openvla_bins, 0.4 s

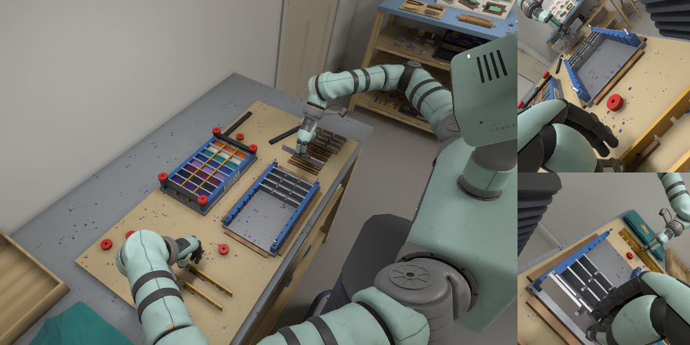R 135 -59 987, -4 67 74, -53 61 -59, 0, tips 13 34 105, 20 47 105, 6 46 105. L -163 218 780, -5 68 74, -54 60 -59, 11, tips 12 -27 105, 20 -51 105, 6 -51 105. Base. Camera 784, 5 -68 -73

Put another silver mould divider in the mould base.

88 174 83 128 128 128 0 128 128 128 128 128 128 128 128 128 128 128 128 128 128 128 36 128 128 128 128 128 128 128 128 128 128 128 128
